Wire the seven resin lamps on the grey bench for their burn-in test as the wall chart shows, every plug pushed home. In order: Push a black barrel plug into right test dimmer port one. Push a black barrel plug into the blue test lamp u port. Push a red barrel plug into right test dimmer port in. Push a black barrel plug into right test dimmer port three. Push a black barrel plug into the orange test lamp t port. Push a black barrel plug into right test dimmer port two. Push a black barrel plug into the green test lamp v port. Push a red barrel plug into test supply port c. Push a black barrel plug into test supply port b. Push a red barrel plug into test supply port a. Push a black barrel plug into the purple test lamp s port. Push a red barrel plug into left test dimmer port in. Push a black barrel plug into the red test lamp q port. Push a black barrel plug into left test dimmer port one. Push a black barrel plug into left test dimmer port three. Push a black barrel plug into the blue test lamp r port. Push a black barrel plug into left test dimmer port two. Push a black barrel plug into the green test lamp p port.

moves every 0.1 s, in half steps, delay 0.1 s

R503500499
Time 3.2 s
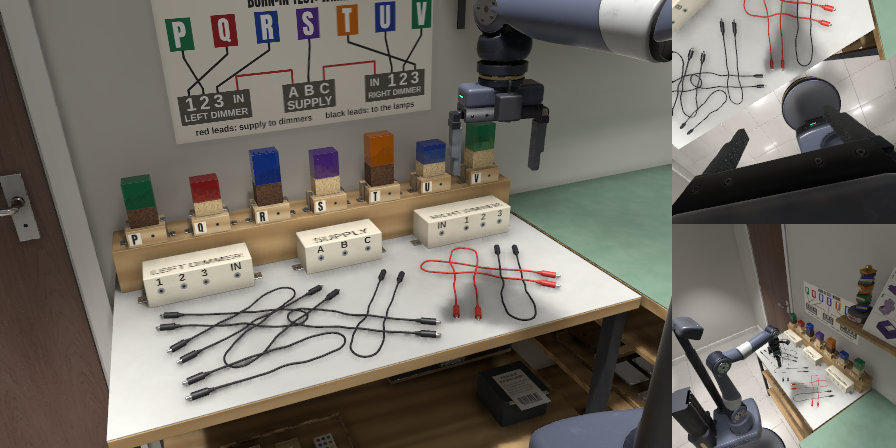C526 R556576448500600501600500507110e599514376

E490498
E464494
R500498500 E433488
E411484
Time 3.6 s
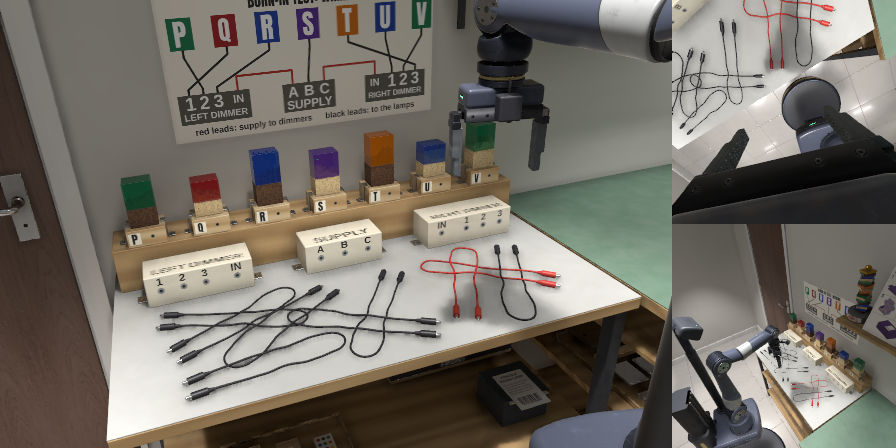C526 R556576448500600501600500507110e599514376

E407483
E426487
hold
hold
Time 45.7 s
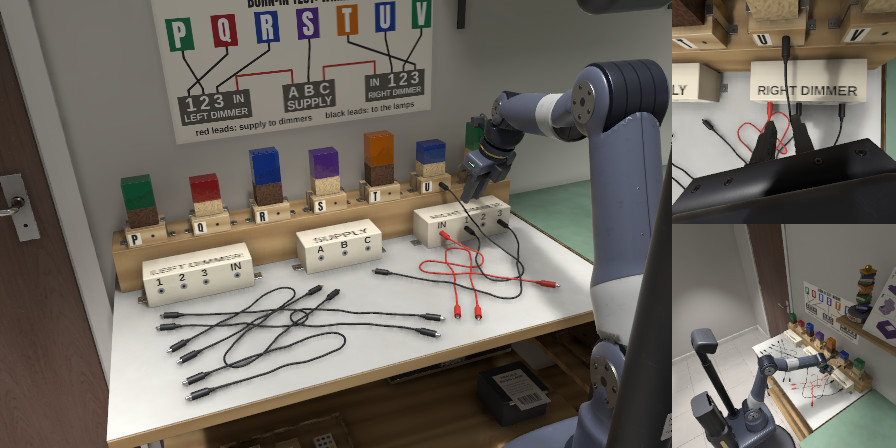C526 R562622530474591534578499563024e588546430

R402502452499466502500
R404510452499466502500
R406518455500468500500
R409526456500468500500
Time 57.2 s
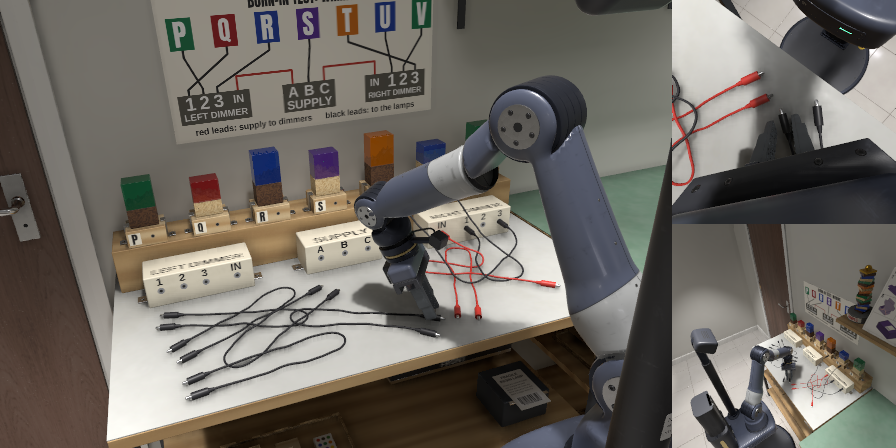C526 R537653466541591488471501404019e561550424

hold
hold
R502496501
R502476501
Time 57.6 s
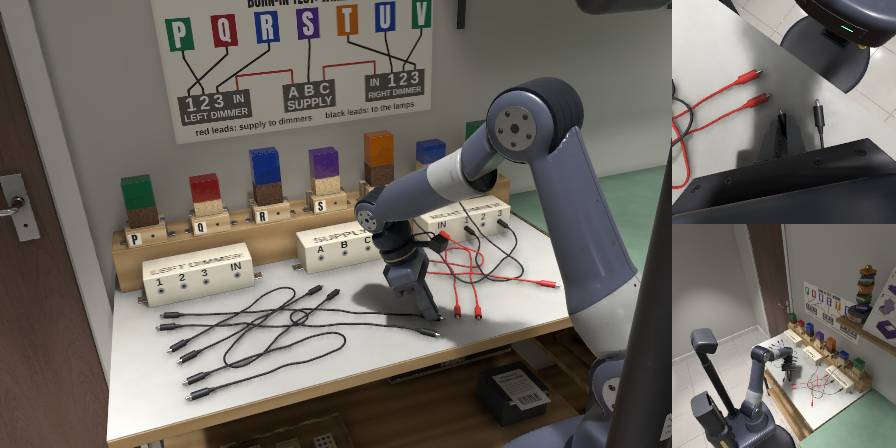C526 R537654466541591488471501404011e560550424

R505454504499496502500
R516436516499482502500
R527428533500466500500
R534422548501450498500
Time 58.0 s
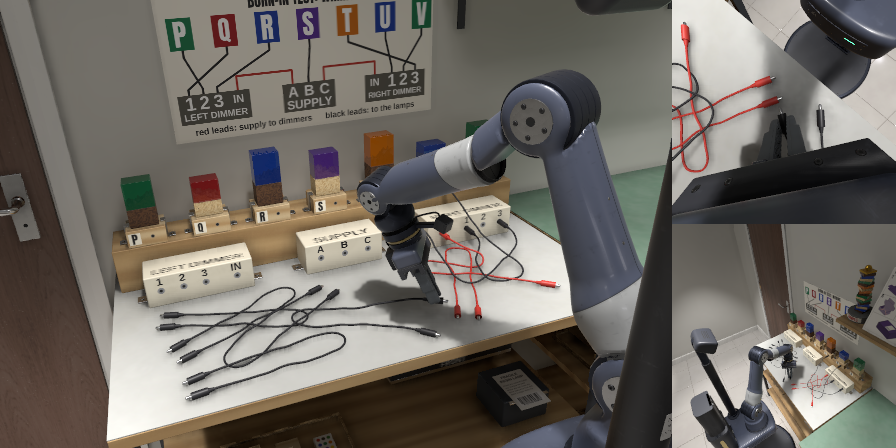C526 R540641470541591494484500401011e566546420

R542426557501440498500
R548438563500436500500
R551450566500434500500
R551468566500432500500
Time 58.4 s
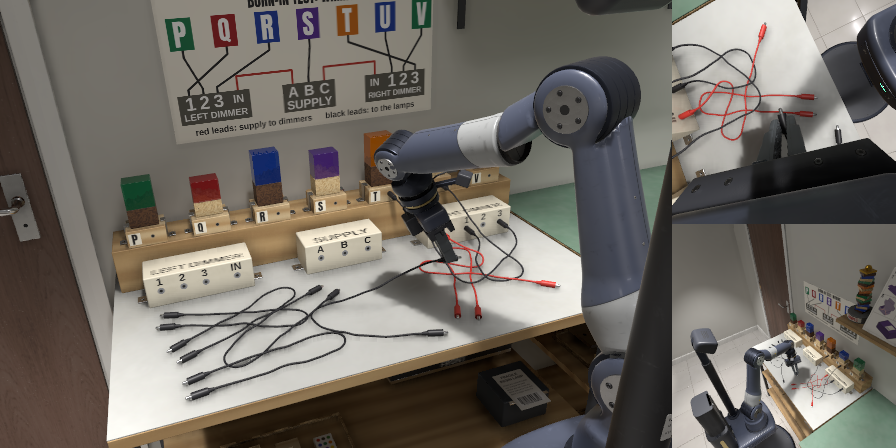C526 R549628483540591513530500405011e574542415

R553484567502432501500
R553494567503434499500
R553496567501432498500
R551498566500434500500
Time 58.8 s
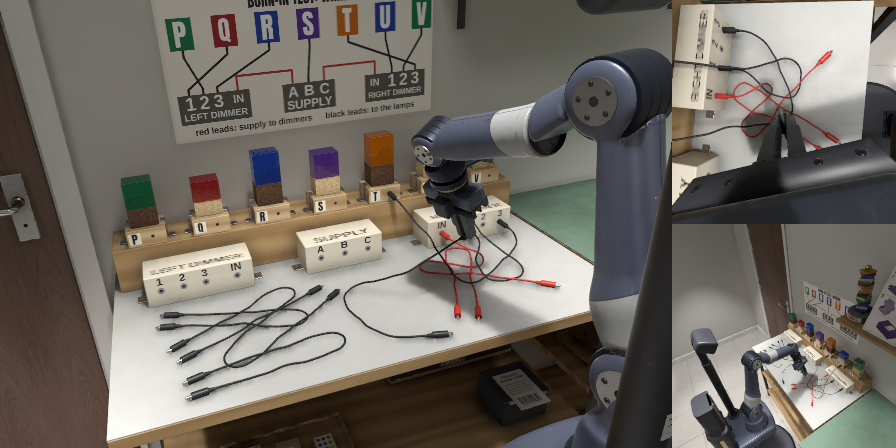C526 R561625498529591531573500431011e582540412

R553502567500434500500
R551510566502434501500
R551518566502434501500
R552528569500434500500
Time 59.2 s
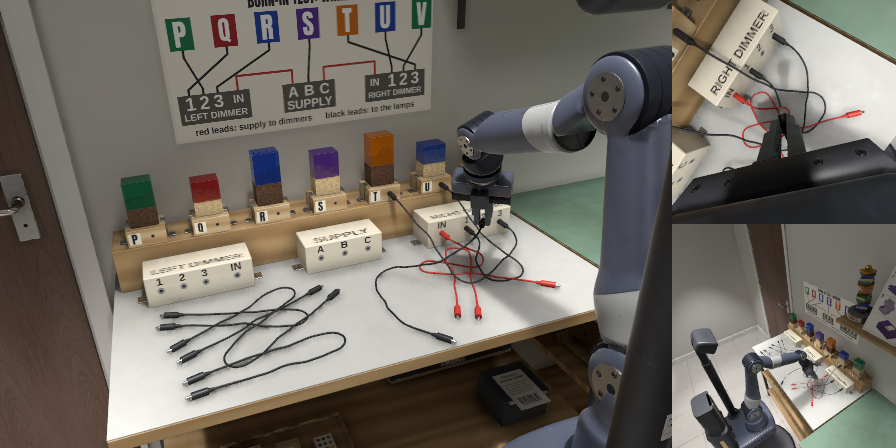C526 R572627512511590541597500475011e587540414

R554540571500434500500
R552548571500438500500
R546552569502444501500
R528552565502458501500
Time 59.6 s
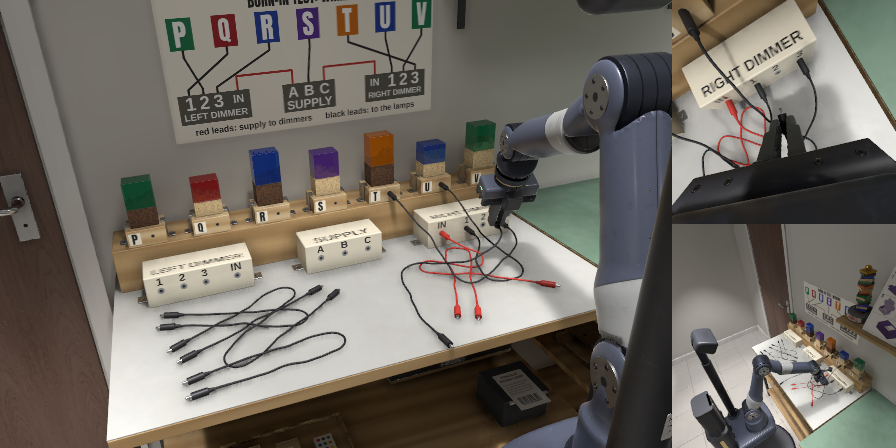C526 R583637528491591542598500520011e592545429

R511548559501474498500
R498534544501488498500
R492522529
R494510513
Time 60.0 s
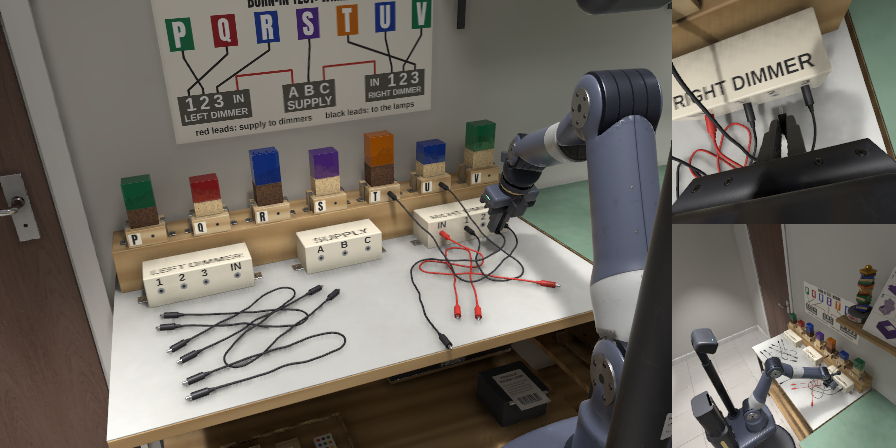C526 R583645538487590541595499532011e593552441

hold
hold
hold
hold
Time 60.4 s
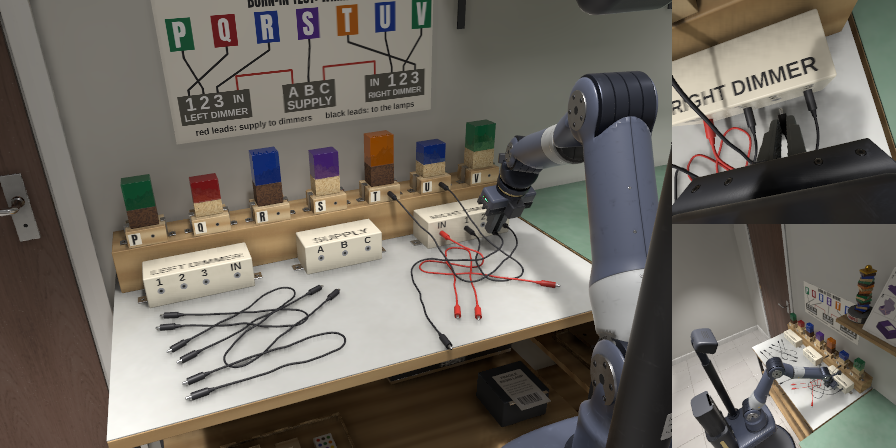C526 R583646539487590541595499532011e592552441

hold
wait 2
R495498509
R492498518
R492500523
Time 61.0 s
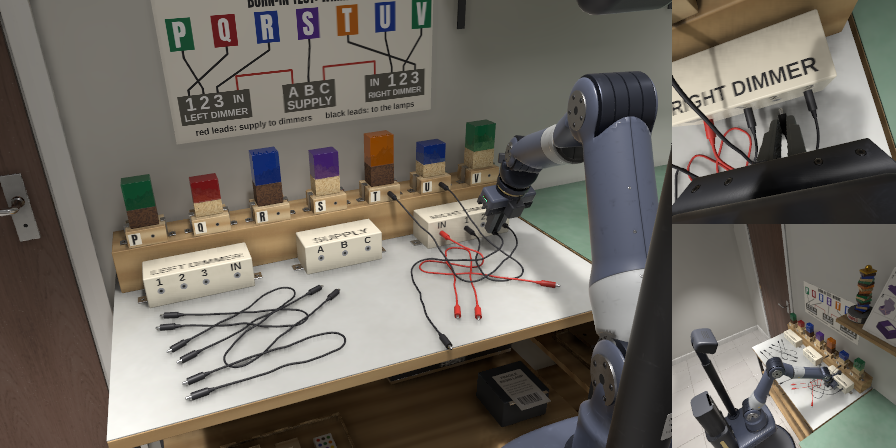C526 R582646540487590541595499532011e592553443

R493498521
R493498521
R494498523
R495498521
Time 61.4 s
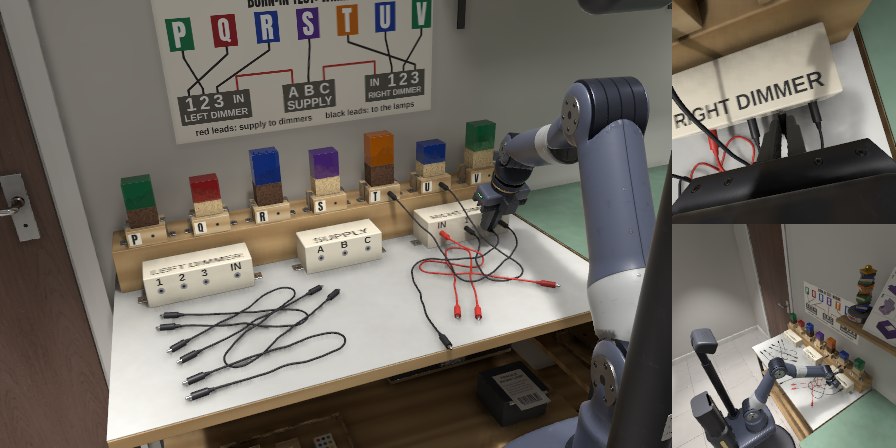C526 R581646543487591539595500532011e591556446

hold
R499498504
R501498496
R502498494
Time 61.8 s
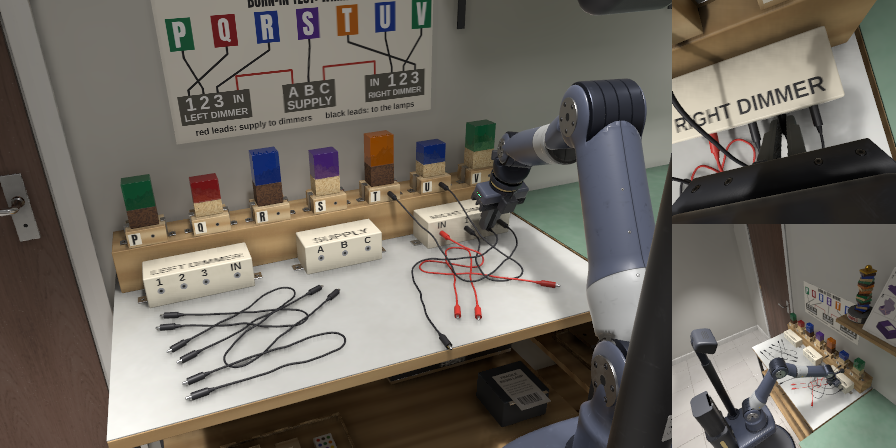C526 R581646544487591540595499532011e591555445

hold
hold
R501498496500500500513
hold
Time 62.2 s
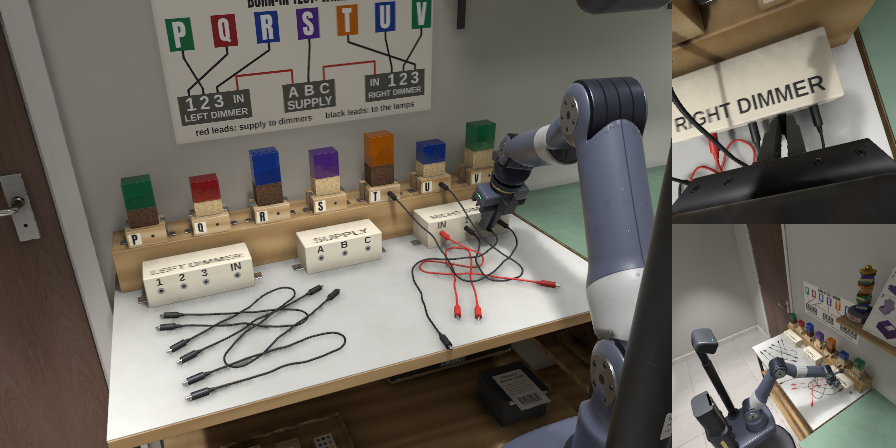C526 R581646544487590541595499532011e591555445

hold
hold
R502488494
R505468487
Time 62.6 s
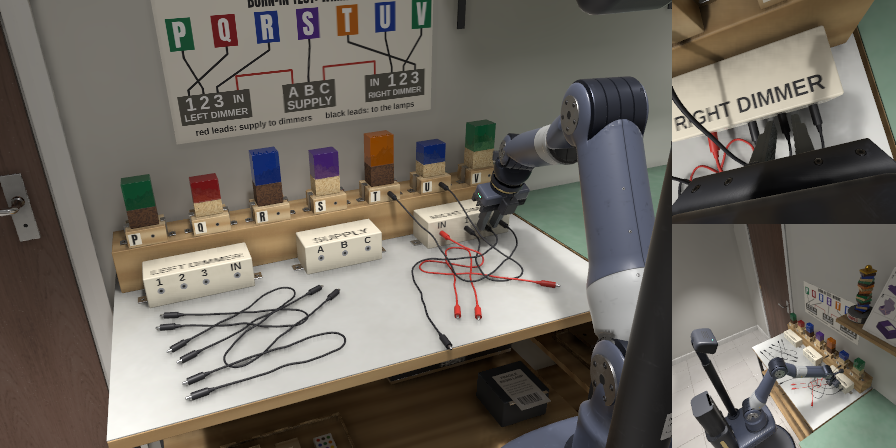C526 R581646543487590541595499532024e592554444

R510448472
R516434453
R516434436499490502500
R510442421499472502500
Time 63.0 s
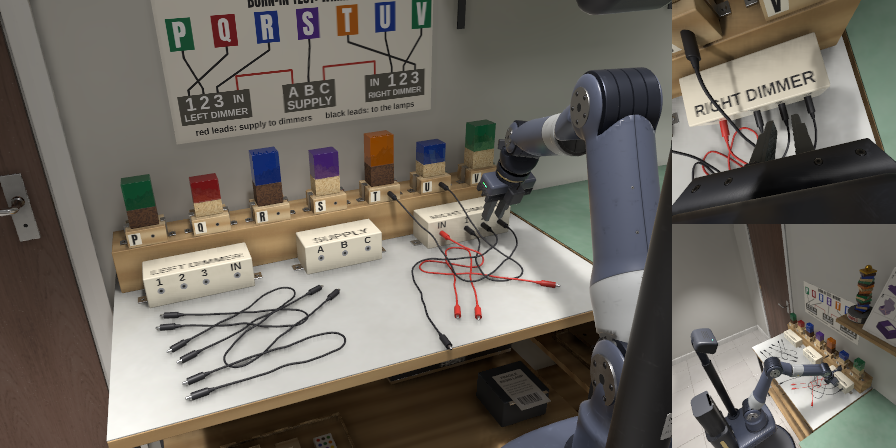C526 R583634536487590541595499532024e593547432

R498460419500454500500
R485478427500438500500
R477490433498428499500
R473496436498426499500
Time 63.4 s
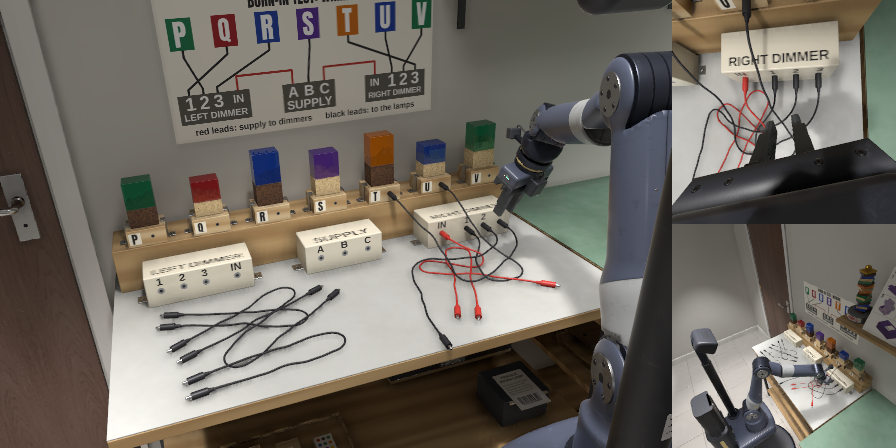C526 R582627520473590533576499565024e595542422

R469496436500424500500
R467496438500424500500
R463498436498426499500
R460498438497426501500
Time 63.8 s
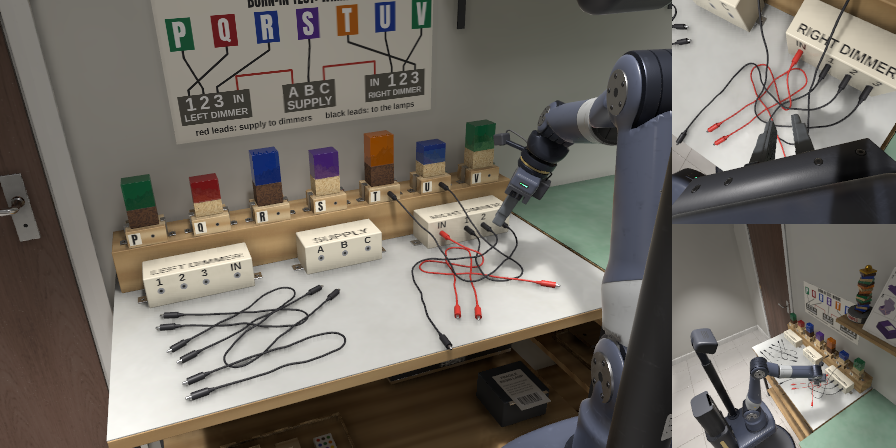C526 R575626506460591514530499596024e595542420

R460500438499426502500
R460500438500426500500
R460500439500428500500
R458500437500426500500
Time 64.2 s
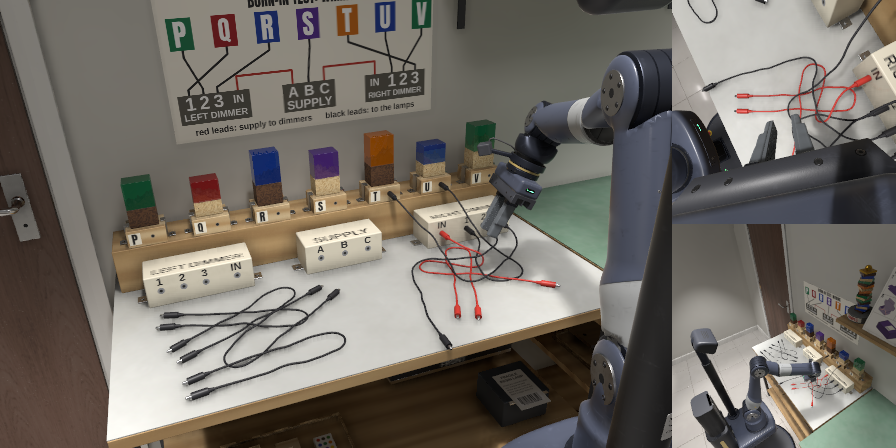C526 R566626492459591490475499597024e592542420

R460502438498426499500
R461502436498426499500
R460506438500426500500
R461508436499428502500
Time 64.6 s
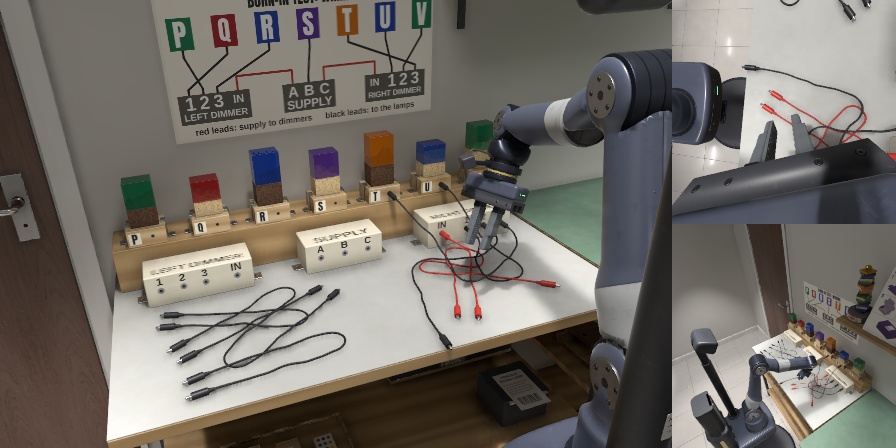C526 R557627479471591470427500568024e588542420

R459510435499428502500
R457510434500428500500
R457512434500430500500
R459514435500432500500
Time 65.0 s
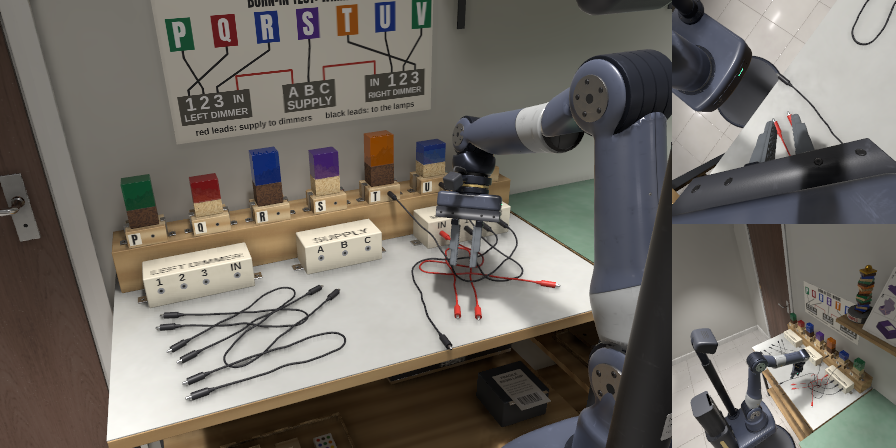C526 R548629465491591460402500520024e582542417

R463516443500438500500
R468514453500450500500
R474510464499462502500
R483506475499474502500
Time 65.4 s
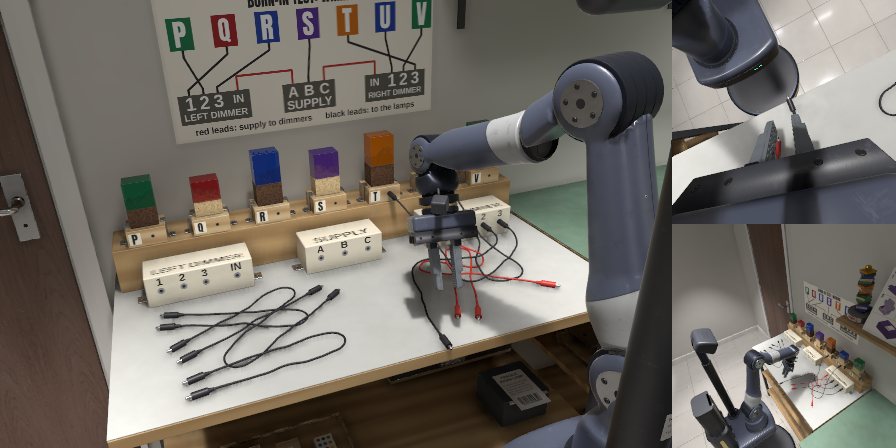C526 R540633453510591460403500477024e577542414

R492504487500486500500
hold
hold
hold
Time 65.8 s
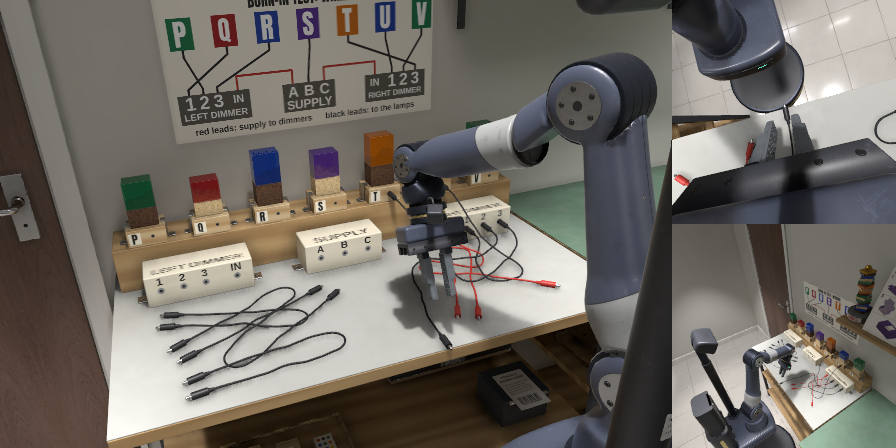C526 R538634451513591461405500468024e576542414

hold
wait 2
R504500501
hold
hold
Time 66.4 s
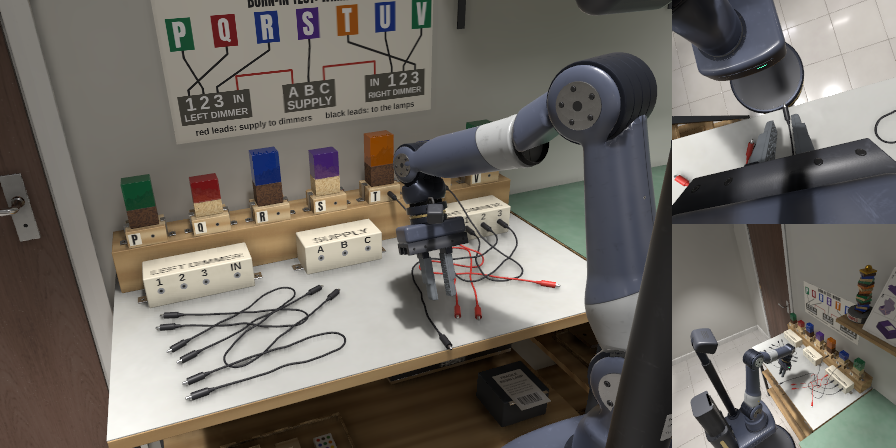C526 R538634451513591461405500468024e576542414

hold
R502516494500502500500
R504534489
R505552485500504500500
R506560483500506500500
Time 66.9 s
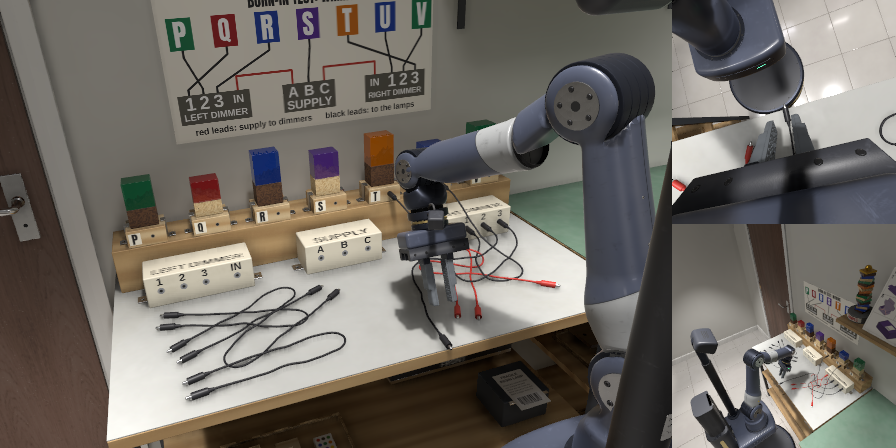C526 R539639449513591461405500470024e575543416

R505558487500506500500
R503552491499504502500
R502540494
R503526497500500500476
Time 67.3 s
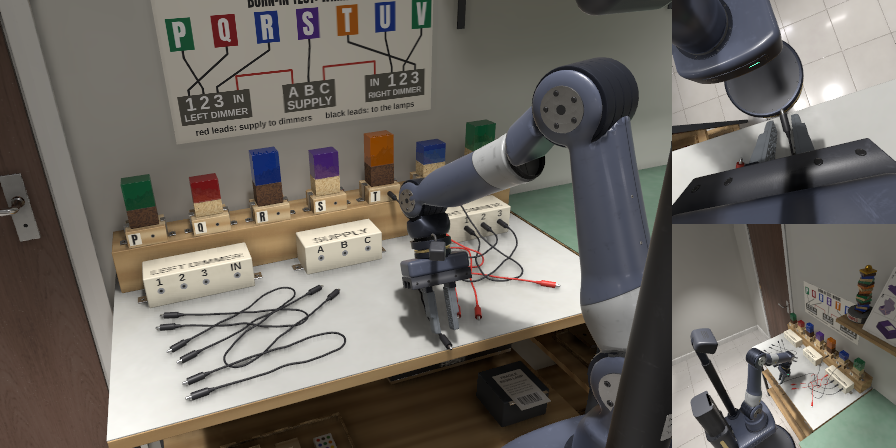C526 R539651447511591459404500473024e572544419

R503512499
hold
R500500500
hold
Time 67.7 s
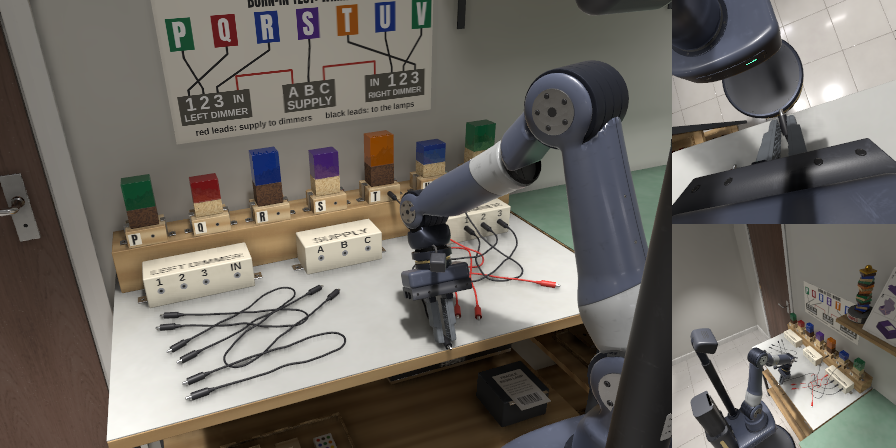C526 R539654447511591460404500473012e571545420

hold
R502496501
R504476501500502500500
R506454506500506500500
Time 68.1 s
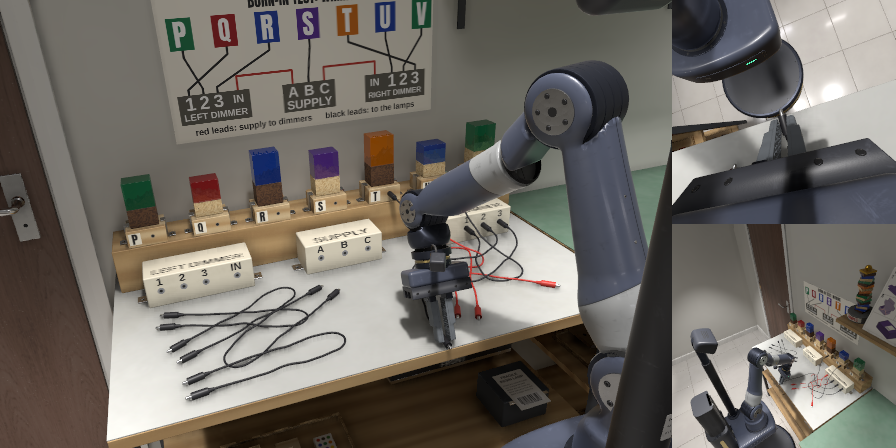C526 R540652447511591459404500473011e572544419

R517442525502520501500
R529440546500536500500
R541440565500550500500
R545442577500556500500
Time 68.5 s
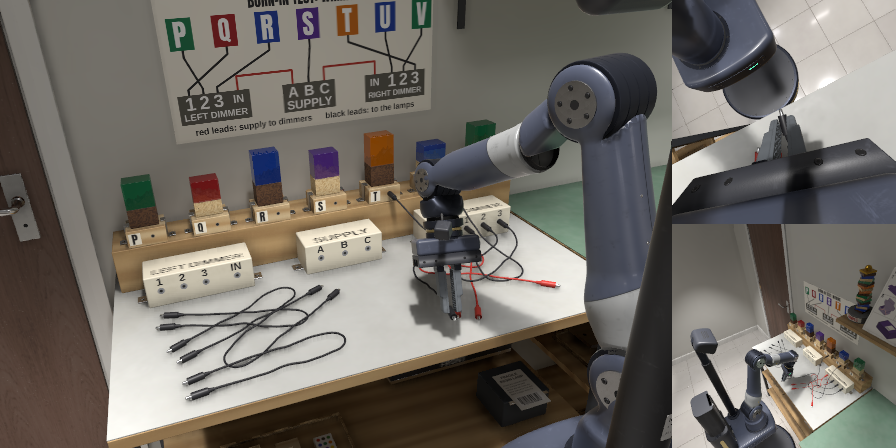C526 R545639456500591459400500498011e579542417

R548448580500560500500
R549452585498564499500
R548460587500568500500
R545470583500566500500
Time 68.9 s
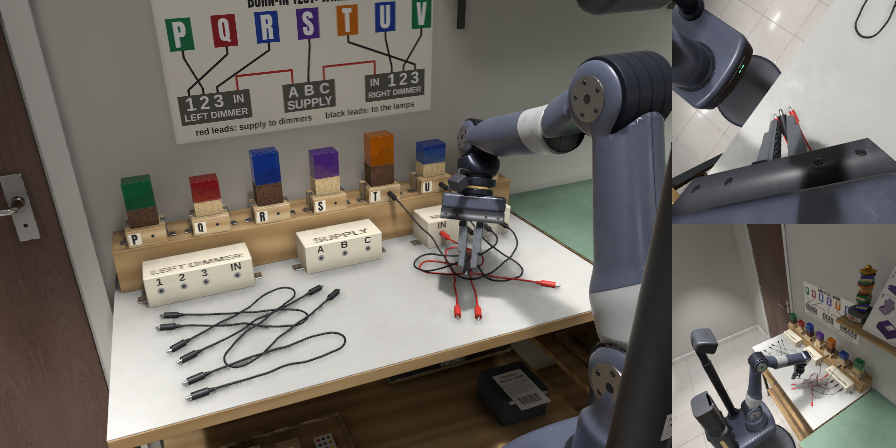C526 R555629475481591463411499545011e586543421

R545478583500568500500
R543486583500568500500
R542492580501566498500
R542496580501568498500
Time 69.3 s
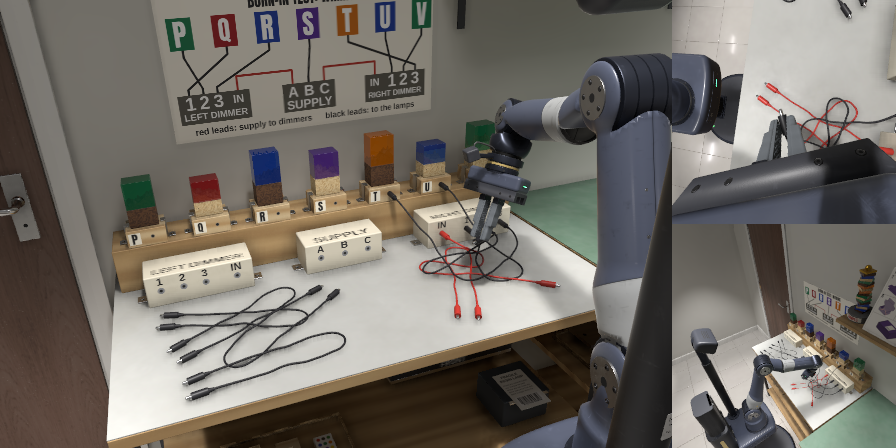C526 R565625493465591476444500583011e591545427

R542498580500570500500
R544500581502568501500
R543500583503568499500
R544500581501566498500
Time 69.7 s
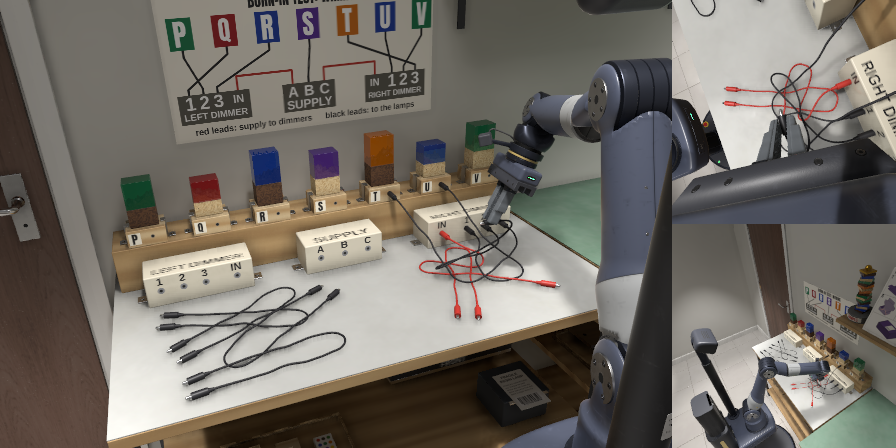C526 R574625511458591497492500600011e595547432

R545498579500566500500
R542498580502568501500
R540498581503568499500
R539498583501570498500
